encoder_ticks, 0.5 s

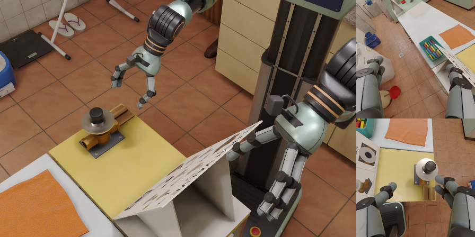R joints -31 10 133 -8 -72 102, 370 -310 214, 51 -22 -83, -13 -98 17, 79, tips 0 -49 145, 12 48 147, -12 48 147. L joints 26 -7 123 10 -102 49, 590 153 485, 70 -28 -66, -60 -72 -34, 126, tips 0 75 145, 12 -74 147, -12 -74 147. Torso joints 931. Base. Camera 938 245 1036, -53 -36 -77, -57 82 1
1701,2158,3561,1954,1224,3211,79,0,-49,145,12,48,147,-12,48,147,2341,1973,3449,2163,883,2601,126,0,75,145,12,-74,147,-12,-74,147,931,0,0,2048

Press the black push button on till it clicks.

done
